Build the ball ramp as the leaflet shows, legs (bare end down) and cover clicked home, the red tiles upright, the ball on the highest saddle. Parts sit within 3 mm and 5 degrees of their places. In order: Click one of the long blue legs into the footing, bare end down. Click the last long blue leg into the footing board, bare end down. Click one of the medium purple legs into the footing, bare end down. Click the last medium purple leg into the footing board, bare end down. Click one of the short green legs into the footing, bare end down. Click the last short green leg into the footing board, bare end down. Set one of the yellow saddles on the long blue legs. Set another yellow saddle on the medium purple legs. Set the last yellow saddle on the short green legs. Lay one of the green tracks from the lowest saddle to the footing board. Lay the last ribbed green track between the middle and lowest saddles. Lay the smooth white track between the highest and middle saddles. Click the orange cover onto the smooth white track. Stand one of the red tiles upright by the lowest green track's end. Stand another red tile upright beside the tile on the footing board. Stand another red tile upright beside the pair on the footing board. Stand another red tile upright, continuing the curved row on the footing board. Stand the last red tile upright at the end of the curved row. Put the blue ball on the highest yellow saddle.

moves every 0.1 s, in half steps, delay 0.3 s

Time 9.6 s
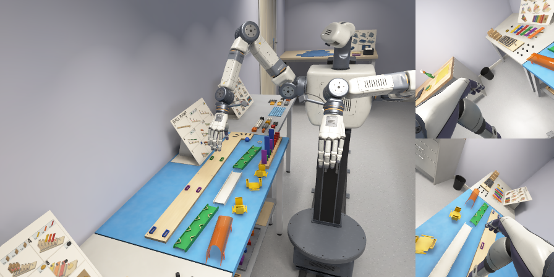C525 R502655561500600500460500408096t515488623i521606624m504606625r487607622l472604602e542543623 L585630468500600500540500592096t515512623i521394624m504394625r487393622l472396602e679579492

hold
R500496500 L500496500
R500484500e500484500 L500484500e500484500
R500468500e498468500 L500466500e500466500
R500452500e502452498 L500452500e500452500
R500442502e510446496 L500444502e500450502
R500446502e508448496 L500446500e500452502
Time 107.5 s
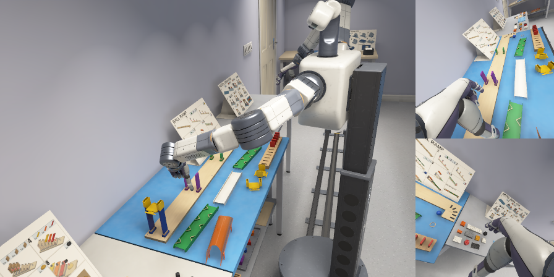C525 R609630699500600500419500559096t515488623i521606624m504606625r487607622l472604602e661518646 L466666505524597505520500402059t515504625i515402625m506457574r490459565l478460559e521589442

L583522556502562508500e483524518
L583524556502560508500
L581522556504560507500
L583526556504560507500
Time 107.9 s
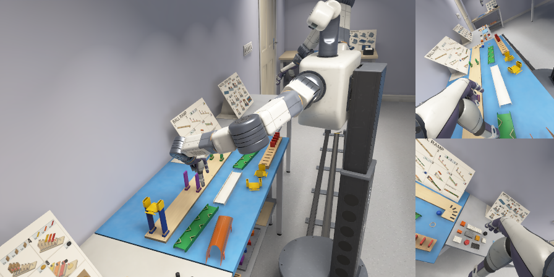C525 R609630699500600500419500559096t515488623i521606624m504606625r487607622l472604602e661518646 L482670516518598496477500403059t515504625i515402625m506457574r490460566l479461560e519593444

L582526554506562505500
L582528554506562505500
L582530554506560505500
L585534555508560504500
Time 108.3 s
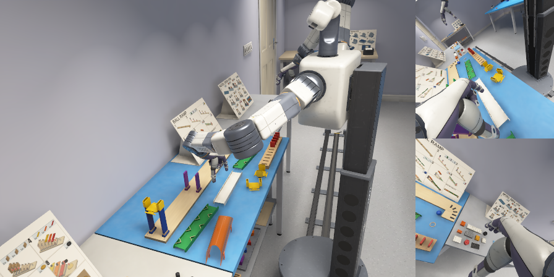C525 R609630699500600500419500559096t515488623i521606624m504606625r487607622l472604602e661518646 L498675527510599492439500421059t515504625i515402625m506457574r490460566l479461560e515599449

L583534556508560504500
L582538554507562502500
L580542552509560501500
L572548548508554499500
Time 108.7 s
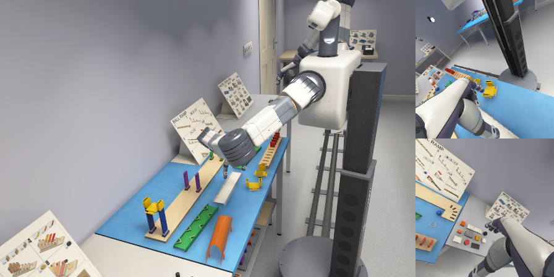C525 R609630699500600500419500559096t515488623i521606624m504606625r487607622l472604602e661518646 L515681538503600493412500453059t515504625i515402625m506457574r490460566l479461560e511611458

L561548539506544500500e492548568
L539546525504530501500
L519538513502516499500
L506524505
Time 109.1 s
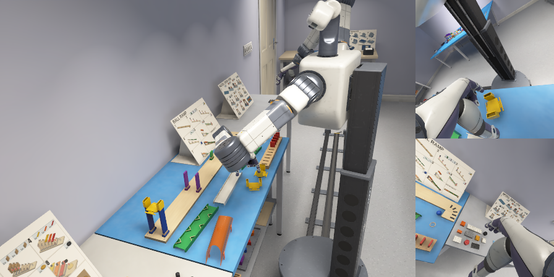C525 R609630699500600500419500559096t515488623i521606624m504606625r487607622l472604602e661518646 L530690549500600498400500493059t515504625i515402625m506457574r490460566l479461560e508624473

hold
hold
hold
hold
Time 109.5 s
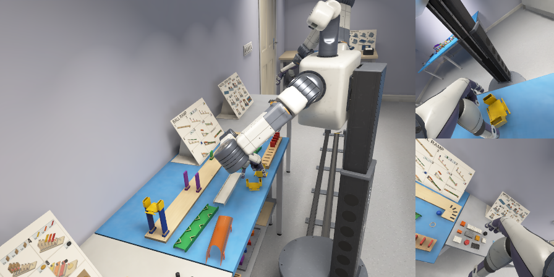C525 R609630699500600500419500559096t515488623i521606624m504606625r487607622l472604602e661518646 L536697552500600500400500508059t515504625i515402625m506457574r490460566l479461560e508629480

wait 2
L500514500
L500528500501498502500
L502534499
L500528500
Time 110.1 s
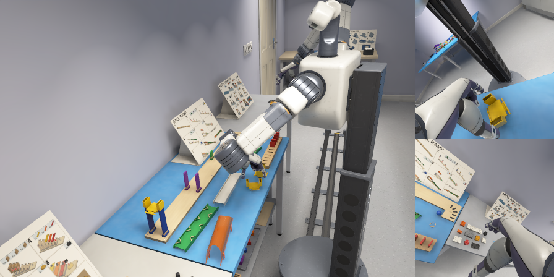C525 R609630699500600500419500559096t515488623i521606624m504606625r487607622l472604602e661518646 L536697552500600500400500507059t515504625i515402625m506457574r490460566l479461560e508629480

L500516500
L500506500
hold
hold
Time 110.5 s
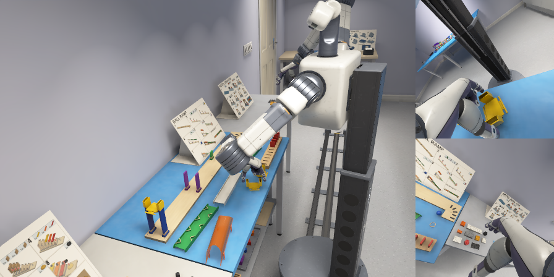C525 R609630699500600500419500559096t515488623i521606624m504606625r487607622l472604602e661518646 L536703552500600500400500506059t515504625i515402625m506457574r490460566l479461560e509631481

Lt500496500i500505500
L500502500
Lt500496500i500504500
Lt500497500i500504500
Lt500496500i500505500
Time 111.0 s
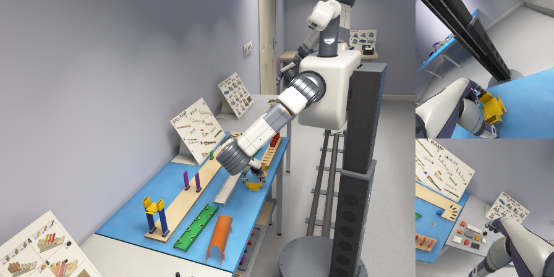C525 R609630699500600500419500559096t515488623i521606624m504606625r487607622l472604602e661518646 L536704552499600500400499506056t515502625i515405626m506457574r490460566l479461560e509632481

hold
Lt500497500i500504500
L500498500
L498486501t500492500i500509500m500500498r500499498l500500498
L492474501500502500500t501486500i501514500m500500497r500500497
L473462500500504500500t501486500m500500497l501500497
L449454499500508500500t500484500i501516500m500500497r500500497
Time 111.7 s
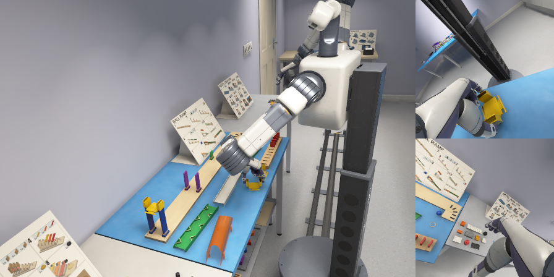C525 R609630699500600500419500559096t515488623i521606624m504606625r487607622l472604602e661518646 L536704552500600500400499506049t515498625i515411625m506457574r490460566l479461560e509632481

L425448501500510500500m500500497r500500497l501500498
L410446501500512500500m500500497l500500498
L399444500500512500500t501484500m500500497r500500497l500500498
L399446500498514501500
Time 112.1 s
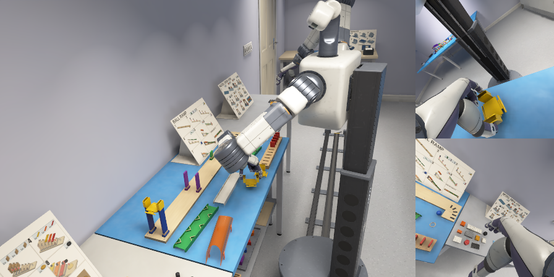C525 R610630699500600500419500559096t515488623i521606624m504606625r487607622l472604602e661518646 L531697552499600500400499509047t515496625i515412625m506457570r490460562l479460557e507628481

L398448501498514501500m500500497r500499497l500499498
L398452501498514501500
L395454500498514501500
L395456500500516500500m500499498r499499499l500499498e475464541
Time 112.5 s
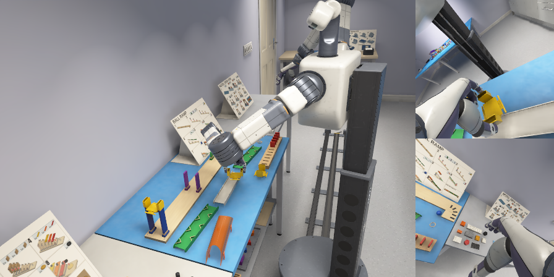C525 R609630699500600500419500559096t515488623i521606624m504606625r487607622l472604602e661518646 L512686552500600501402500518047t515496624i515412626m506457567r491460559l479460554e502622483

L394460502500516500500e471448547
L393464500498514501500e469436554
L396472502499514503500m500499499r500499499e471436562
L401480500499514503500e481450565
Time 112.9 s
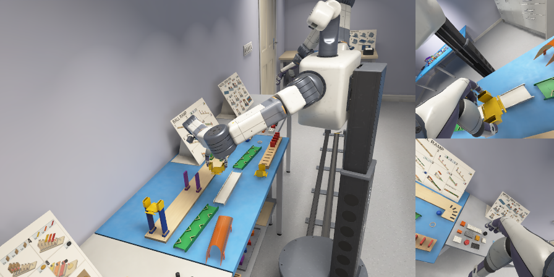C525 R609630699500600500419500559096t515488623i521606624m504606625r487607622l472604602e661518646 L491677552500600500404500528047t515496624i515412626m506456564r490459557l479459552e498616490

L418496501501512502500e488472562
L441512500501508502500e495496552
L466526500499504503500
L485532500
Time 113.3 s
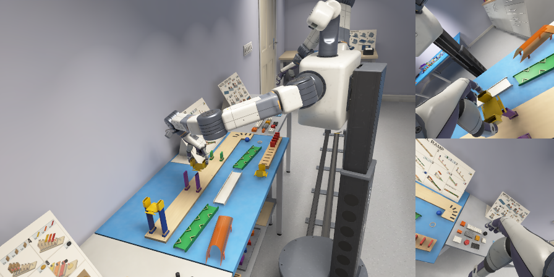C525 R609630699500600500419500559096t515488623i521606624m504606625r487607622l472604602e661518646 L470671552500600500407500537047t515496624i515412626m506455562r490458556l478459551e493605502

L498524501
hold
hold
hold
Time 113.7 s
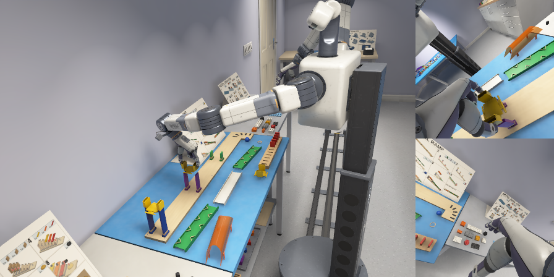C525 R609630699500600500419500559096t515488623i521606624m504606625r487607622l472604602e661518646 L461674552500600500409500540048t515496624i515412626m506455562r490458556l478459551e492605510

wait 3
L500502500
L499506498502500499500
L499510498
L500510500
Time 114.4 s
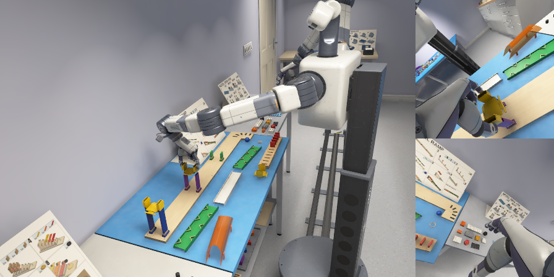C525 R609630699500600500419500559096t515488623i521606624m504606625r487607622l472604602e661518646 L461676552499600500409500540048t515496624i515412626m506455562r490458556l478459551e493606510

L501508502
L501508502
hold
hold
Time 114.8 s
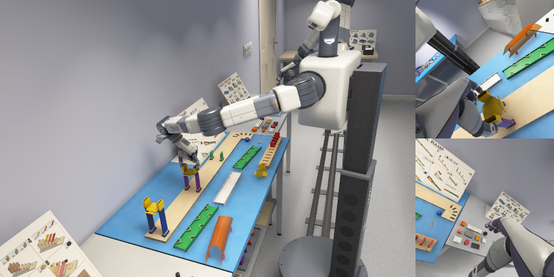C525 R609630699500600500419500559096t515488623i521606624m504606625r487607622l472604602e661518646 L461677552500600501408499540048t515496624i515412626m506455562r490458556l478459551e493606511

hold
L500506500
L500510500
L500514500
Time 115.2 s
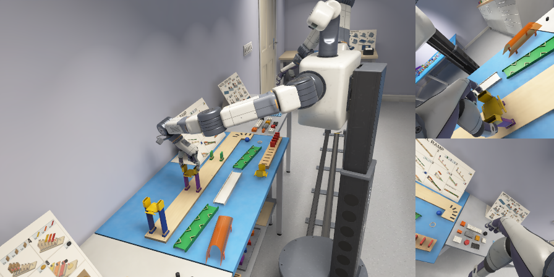C525 R609630699500600500419500559096t515488623i521606624m504606625r487607622l472604602e661518646 L461678552500600501409499540047t515496625i515412626m506455562r490458556l478459551e493607511

L500514500
L499514498
L499514498
L500512500
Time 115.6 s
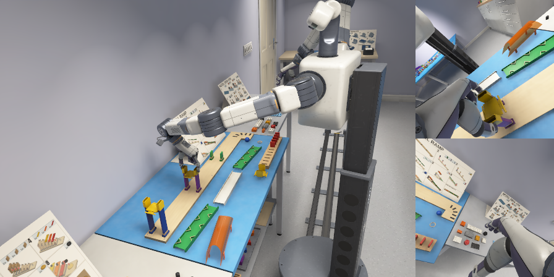C525 R609630699500600500419500559096t515488623i521606624m504606625r487607622l472604602e661518646 L461680552500600501409499540047t515496625i515412626m506455562r490458556l478459551e493608512

L500510500
L500506500
hold
hold
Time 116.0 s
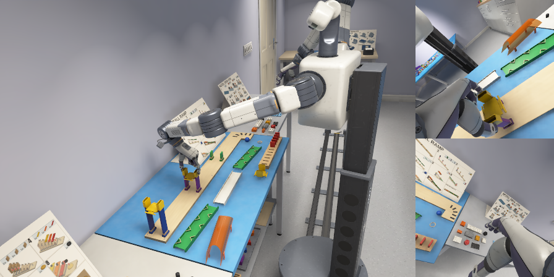C525 R609630699500600500419500559096t515488623i521606624m504606625r487607622l472604602e661518646 L461683552500600501408500540047t515496625i515412626m506455562r490458556l478459551e494609513

Lt501488500i500512500r500499500
Lt500496500i500504500
L500498500t500501500i500499500r500501500
L500496500t500503500i501497500r500501500
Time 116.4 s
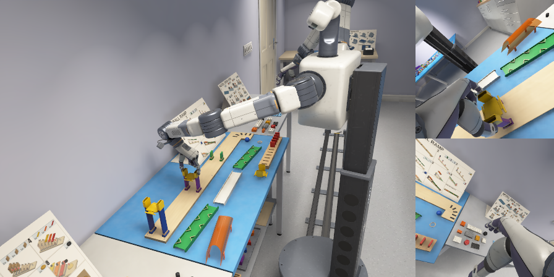C525 R609630699500600500419500559096t515488623i521606624m504606625r487607622l472604602e661518646 L461684552500600501408499540047t515496625i515412626m506455562r490458556l478459551e494609513

L500484500t500505500i500495500
L501470502t500508500i500491500m500501505r500500503l500500503
L509466503500504500500t500505500i500493500m500502507r500501504l500501503
L525472507500512500500i500497500m500502508r500501507l501502506
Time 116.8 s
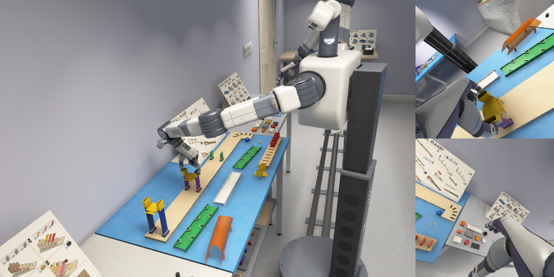C525 R609630699500600500419500559096t515488623i521606624m504606625r487607622l472604602e661518646 L461683552500600501409499540052t515499624i515409625m506455562r490458556l478459551e494609513

L551484515500526500500m500500506
L577492524500538500500m500499505r500501504l500500503
L598498530500550500500r500500502l500500502e496484493
L609502533499554498500m500500502r500500502l500500502e495480506
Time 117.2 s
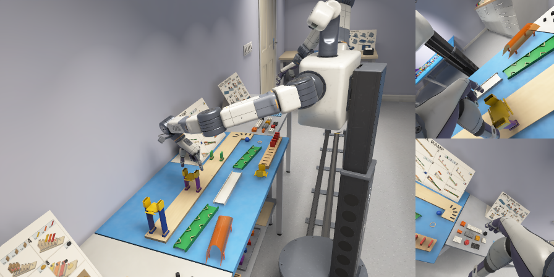C525 R609630699500600500419500559096t515488623i521606624m504606625r487607622l472604602e661518646 L465677553499600501411499545060t515505624i515402625m506457570r490459562l479460556e493607510

L611504534499556498500e496480520
L614510535499558498500e498488534
L611512534497558499500e501496544
L611516534499556498500e505504555
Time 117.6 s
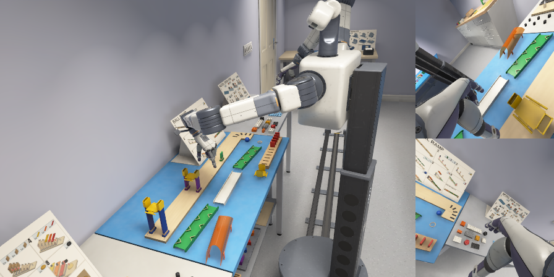C525 R609630699500600500419500559096t515488623i521606624m504606625r487607622l472604602e661518646 L484677559500600501431499573060t515505624i515402625m506456574r490460565l479461559e492604507

L614518535500556500500e507498569
L613518533500556500500e511494582
L611522534499556498500e519508586
L609526533499556498500
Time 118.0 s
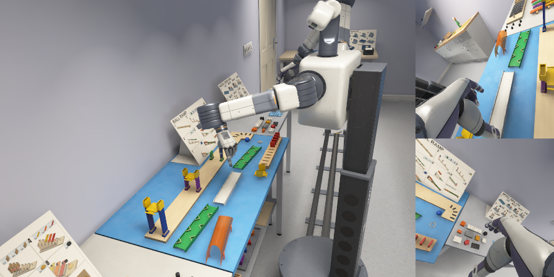C525 R609630699500600500419500559096t515488623i521606624m504606625r487607622l472604602e661518646 L507680566500600500466500594060t515505624i515402625m506456574r490460566l479460559e492603516

L609532533500554500500
L605536532500552500500
L593542527500546500500
L574546523500538500500
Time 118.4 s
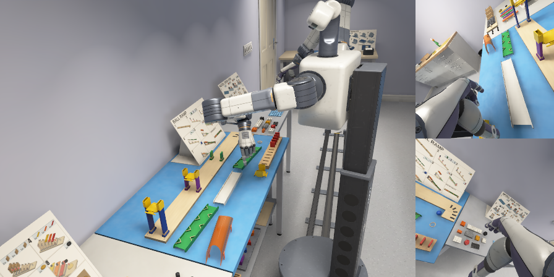C525 R609630699500600500419500559096t515488623i521606624m504606625r487607622l472604602e661518646 L530685573500600500505500600060t515505624i515402625m506456574r490460566l479460559e496604533

L546544513500524500500
L521538506
L504524501
hold
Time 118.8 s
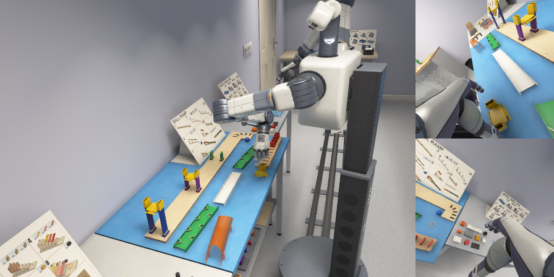C525 R610630699500600500419500559096t515488623i521606624m504606625r487607622l472604602e661518646 L547693578499600500534500594060t515505624i515402625m506456574r490460566l479460559e506612549

hold
hold
hold
hold
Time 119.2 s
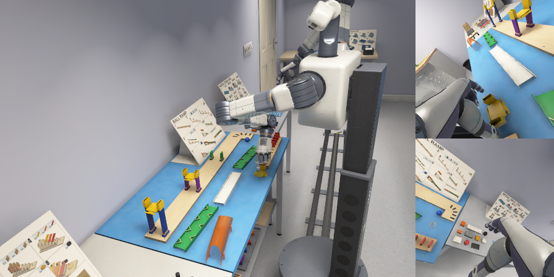C525 R609630699500600500419500559096t515488623i521606624m504606625r487607622l472604602e661518646 L548697578500600500536500593060t515505624i515402625m506456574r490460566l479460559e508615552

hold
L500516500
L502530499499500498500
L502536499
L500528500
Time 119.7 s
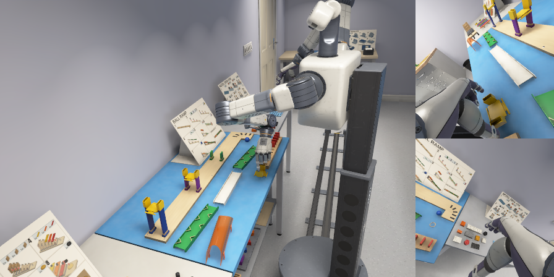C525 R609630699500600500419500559096t515488623i521606624m504606625r487607622l472604602e661518646 L548697578500600500536500593060t515505624i515402625m506456574r490460566l479460559e508615552

L500516500
hold
hold
hold
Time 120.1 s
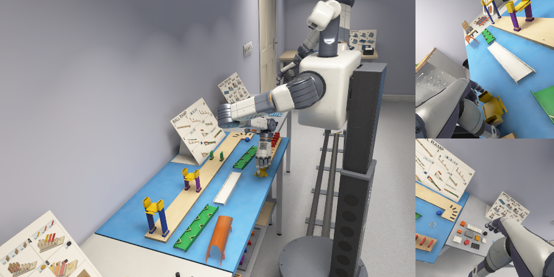C525 R609630699500600500419500559096t515488623i521606624m504606625r487607622l472604602e661518646 L549704578501600500536500593060t515505624i515402625m506456574r490460566l479460559e510618552

hold
L500502500t500495500i500505500
hold
L500502500i500504500
Lt500496500i500504500
Lt500495500i500504500
Li500504500
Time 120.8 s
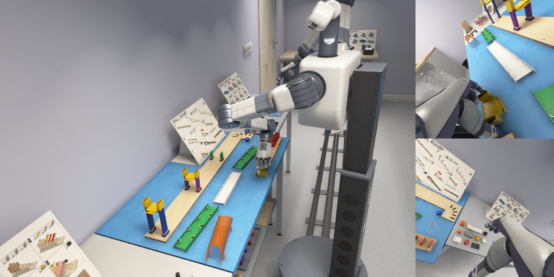C525 R609630699500600500419500559096t515488623i521606624m504606625r487607622l472604602e661518646 L549704578501600500536500593054t515501625i515406626m506456574r490460566l479460559e510619552

Lt500501500i500499500
L500498500t500496500i500505500m500500499
L498486501500502500500t501490500i501511500m500500497r500500497l500500498
L495470504500506500500t501484500i501515500
L480456517500516500500m500500497l501500497
L464448530500530500500t500483500i501516500m500500497r500500497
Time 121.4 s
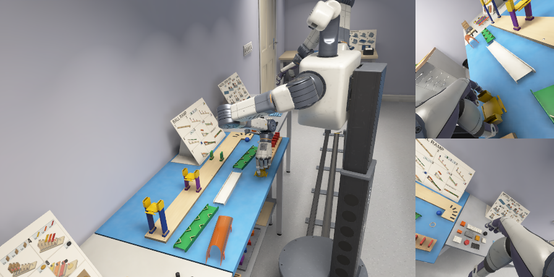C525 R609630699500600500419500559096t515488623i521606624m504606625r487607622l472604602e661518646 L549704578501600500536500593048t515497624i515411625m506456574r490460566l479460559e510619552

L447452544500544500500m500500497l501499498
L439458551500552500500m500500497r500500497l500500498
L432466555501556502500
L430472556501558502500m500500497r500500497l500500498
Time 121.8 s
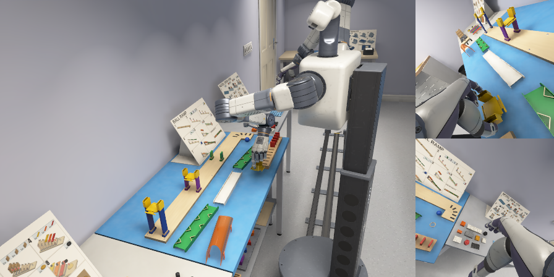C525 R609630699500600500419500559096t515488623i521606624m504606625r487607622l472604602e661518646 L544695582501600500549500587046t515495625i515411625m506456570r490460562l479460556e508612553

L432478555501558502500
L432480555500558500500t501484500m500500497r499499497l500499498
L432482555500558500500e484472482
L432484555501556502500e480496469
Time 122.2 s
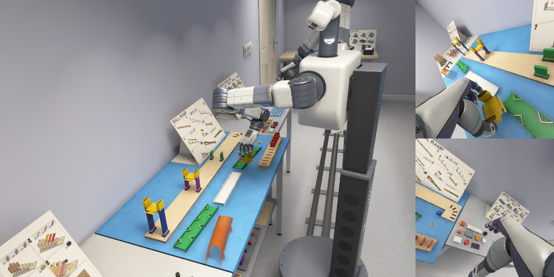C525 R609630699500600500419500559096t515488623i521606624m504606625r487607622l472604602e661518646 L530689593500600500579500561046t515495625i515411625m506456566r491460559l479460554e506601555

L432488555501556502500m500499498r500499499l500499499e478502463
L432490555502556499500e480506464
L432492555502558499500e480502462
L433494555503558501500t502484500r500498499e485498471
